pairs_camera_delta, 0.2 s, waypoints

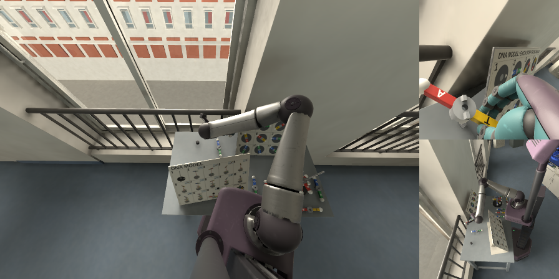R 108 -45 845, 17 33 93, 84 -54 4, 10, tips 15 35 124, 24 59 126, 7 59 125, -10 42 56, -22 42 51. Base. Camera 922, 0 -51 -86

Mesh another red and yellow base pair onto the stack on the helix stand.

position x=+135 y=-61 z=-78 rotation rx=+4.9 ry=+0.6 rz=-14.3 grip=-10 thumb thumb_x=+1 thumb_y=+12 thumb_z=-3 index index_x=-1 index_y=-5 index_z=-2 middle middle_x=-1 middle_y=-6 middle_z=-1 ring ring_x=+0 ring_y=+0 ring_z=+1 little little_x=+1 little_y=+0 little_z=+0 | base forward=+0 left=+0 turn_left=+0.0
